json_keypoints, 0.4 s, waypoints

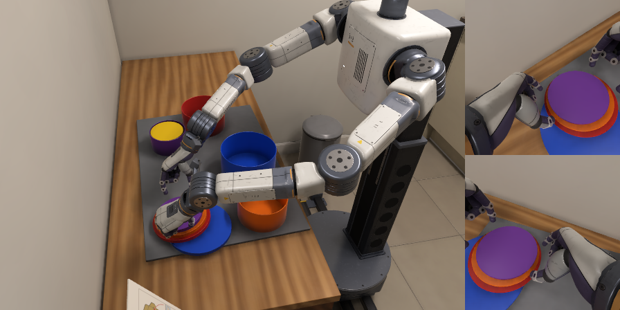R 718 82 76, -3 35 -94, 98 -15 -9, 44, tips 15 6 125, 15 87 126, 6 43 74, -10 40 66, -22 39 59. L 742 236 85, -12 -21 -97, -99 14 9, 45, tips 15 -6 124, 15 -87 125, 6 -44 74, -10 -40 66, -21 -39 60. Base. Camera 739 955 935, -17 -75 -64, -97 23 -1
{"right": {"points": [721.0, 40.7, 188.9, 686.1, 87.3, 79.1, 749.3, 77.5, 73.7], "thumb": [15.0, 6.3, 124.8], "index": [14.5, 87.5, 125.8], "middle": [6.2, 43.4, 73.9], "ring": [-9.8, 40.0, 66.0], "little": [-21.7, 39.1, 59.2]}, "left": {"points": [755.4, 262.1, 200.9, 709.6, 241.1, 87.3, 773.4, 231.7, 81.8], "thumb": [15.0, -5.8, 124.0], "index": [14.9, -87.4, 125.2], "middle": [6.1, -43.6, 74.1], "ring": [-9.7, -40.3, 66.1], "little": [-21.4, -38.9, 59.6]}, "base": [0.0, 0.0, 0.000]}

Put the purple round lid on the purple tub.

{"right": {"points": [719.9, 46.3, 166.3, 686.6, 92.7, 56.4, 746.5, 83.4, 51.3], "thumb": [15.0, 8.3, 124.8], "index": [14.7, 84.7, 125.8], "middle": [6.2, 43.4, 73.1], "ring": [-9.7, 40.4, 64.7], "little": [-21.5, 39.1, 59.2]}, "left": {"points": [752.5, 258.5, 178.3, 707.6, 237.3, 64.5, 770.0, 228.3, 59.2], "thumb": [15.1, -6.7, 124.0], "index": [14.9, -86.8, 125.2], "middle": [6.1, -43.6, 74.9], "ring": [-9.9, -40.3, 66.8], "little": [-21.0, -38.9, 60.3]}, "base": [0.0, 0.1, 0.000]}
